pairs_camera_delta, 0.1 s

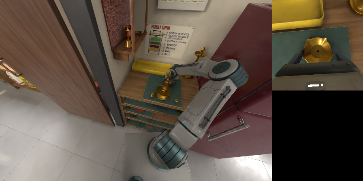R 332 -99 914, 12 27 95, 96 21 -18, 99. Base. Camera 670, 0 -65 -76

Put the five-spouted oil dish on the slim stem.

position x=-1 y=-1 z=-1 grip=-10
